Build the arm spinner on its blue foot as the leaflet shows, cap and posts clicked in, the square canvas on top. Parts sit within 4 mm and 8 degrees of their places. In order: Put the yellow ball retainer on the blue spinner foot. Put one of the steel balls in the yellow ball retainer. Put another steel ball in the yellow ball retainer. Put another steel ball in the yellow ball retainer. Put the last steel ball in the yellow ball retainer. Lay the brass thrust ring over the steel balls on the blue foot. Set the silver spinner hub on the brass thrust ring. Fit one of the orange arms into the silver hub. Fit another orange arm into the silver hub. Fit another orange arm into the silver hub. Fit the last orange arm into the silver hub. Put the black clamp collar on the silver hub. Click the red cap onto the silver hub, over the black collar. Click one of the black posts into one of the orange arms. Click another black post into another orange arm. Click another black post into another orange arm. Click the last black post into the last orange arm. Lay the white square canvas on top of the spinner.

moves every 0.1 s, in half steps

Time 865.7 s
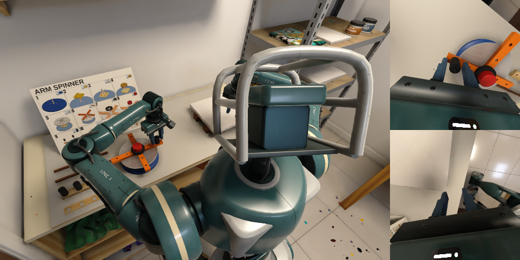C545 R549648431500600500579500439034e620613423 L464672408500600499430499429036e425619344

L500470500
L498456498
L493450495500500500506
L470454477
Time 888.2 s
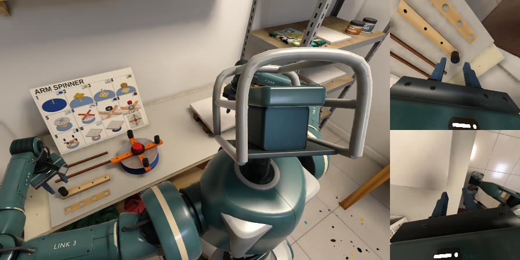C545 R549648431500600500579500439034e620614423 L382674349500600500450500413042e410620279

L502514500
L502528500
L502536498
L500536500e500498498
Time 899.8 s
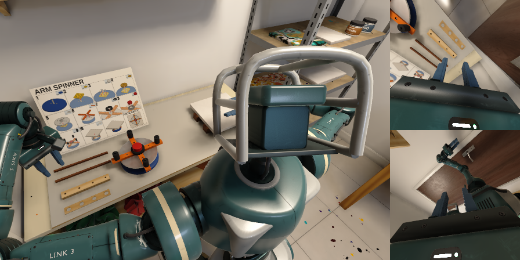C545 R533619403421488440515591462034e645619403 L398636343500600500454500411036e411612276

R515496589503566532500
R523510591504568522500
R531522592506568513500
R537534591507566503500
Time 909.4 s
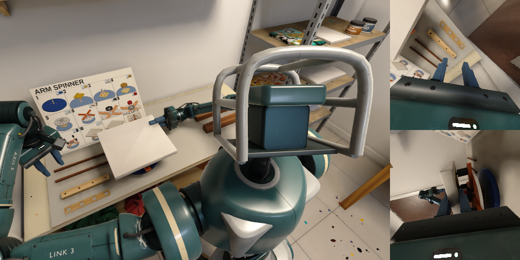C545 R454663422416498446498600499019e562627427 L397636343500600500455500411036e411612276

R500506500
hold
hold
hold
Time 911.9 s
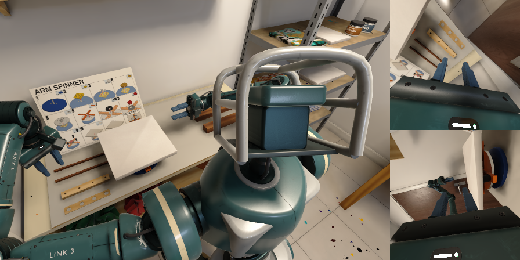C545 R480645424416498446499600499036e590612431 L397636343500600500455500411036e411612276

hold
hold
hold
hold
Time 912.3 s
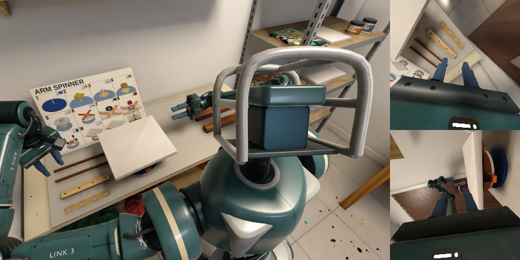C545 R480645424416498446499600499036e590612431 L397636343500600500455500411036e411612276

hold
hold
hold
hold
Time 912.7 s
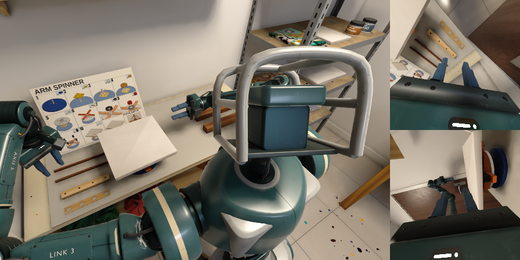C545 R480645424416498446499600499036e590612431 L397636343500600500455500411036e411612276

done
